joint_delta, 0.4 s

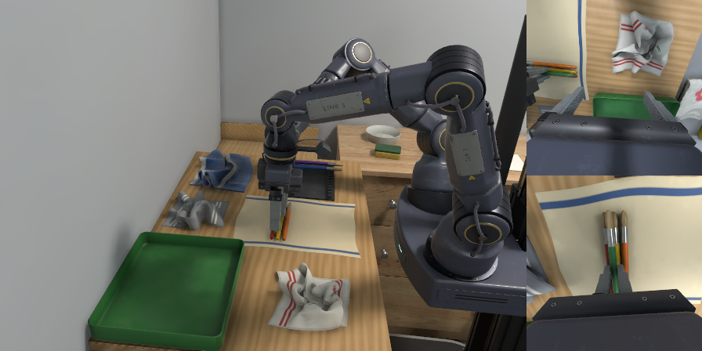R joints -11 54 23 83 -41 63 -38, 499 1 35, 0 0 -100, -100 0 0, 12. L joints -7 24 -1 88 -21 72 13, 486 224 174, 0 0 -100, 0 100 0, 110. Torso joints 485. Base. Camera 418 1105 706, 10 -88 -46, -99 -13 2

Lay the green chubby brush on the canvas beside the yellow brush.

R499507494503495490506497 B500500500
